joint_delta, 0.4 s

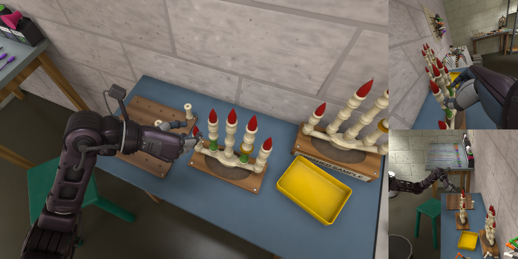R joints 56 -10 31 97 -81 -81 92, 524 -432 244, 59 -57 -57, -69 -72 0, 17, tips 12 19 104, 13 60 105, 5 37 62, -8 34 56, -18 33 50. Torso joints 570. Base. Camera 270 -460 672, 51 4 -86, -6 -100 -8

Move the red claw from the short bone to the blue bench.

R543516534402442492574501t500500500i499499500m500499500r500500500l500500500 B500500500
